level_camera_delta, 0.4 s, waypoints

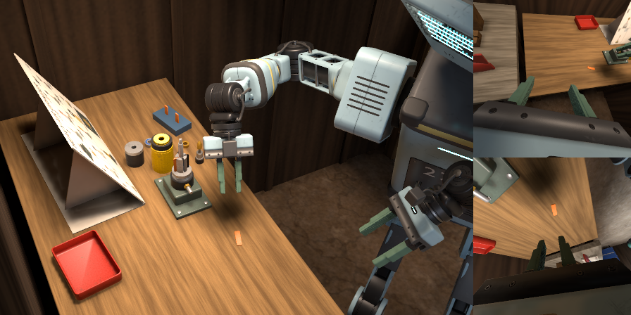R 22 942 908, 9 81 -58, 99 -1 14, 26. L 298 852 678, -70 70 -12, -16 1 99, 68. Base. Camera 1078, 3 68 73, 100 -4 0

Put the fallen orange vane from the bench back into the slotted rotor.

R523589476482499498500 L500500500 B500500500
